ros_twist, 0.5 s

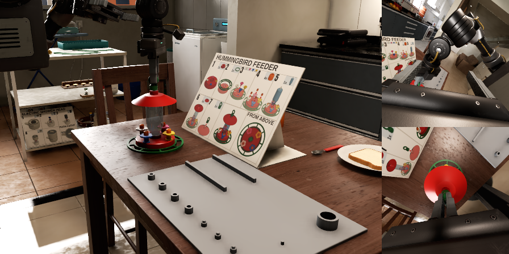R 487 -8 217, 0 0 -100, -75 -66 0, 6. L 442 97 412, 11 -99 -7, -92 -13 36, 110. Base. Camera -110 -943 422, 59 75 -31, 78 -62 0

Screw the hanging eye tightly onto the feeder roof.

right_twist: {linear: {x: -0.001, y: 0.000, z: 0.000}, angular: {x: 0.00, y: 0.00, z: -2.18}}
right_gripper: {position: 0.000}
left_twist: {linear: {x: 0.000, y: 0.000, z: 0.000}, angular: {x: 0.00, y: 0.00, z: 0.00}}
left_gripper: {position: 0.110}
cmd_vel: {linear: {x: 0.000, y: 0.000}, angular: {z: 0.000}}
